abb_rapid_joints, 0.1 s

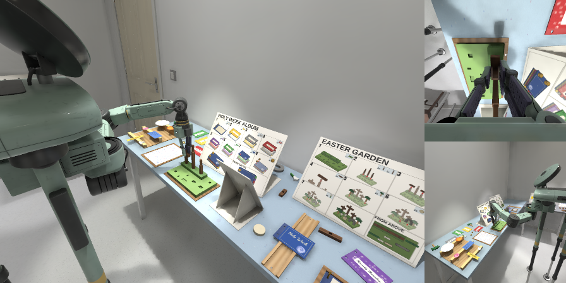R joints -79 97 77 114 -109 -94 53, 634 124 909, 0 -14 -99, 100 -1 0, 16. Torso joints 617. Base. Camera 111 -615 1439, 61 64 -46, 73 -68 2
MoveAbsJ [-78.8,97.4,76.9,113.7,-108.6,-94.1,53.1], vmax, fine, tool0;
g_MoveTo 16.3;
Set_torso [616.9];
Set_base [0.0,0.0,0.0];

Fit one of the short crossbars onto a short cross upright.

MoveAbsJ [-78.8,97.3,76.9,113.7,-108.5,-94.0,53.1], vmax, fine, tool0;
g_MoveTo 27.5;
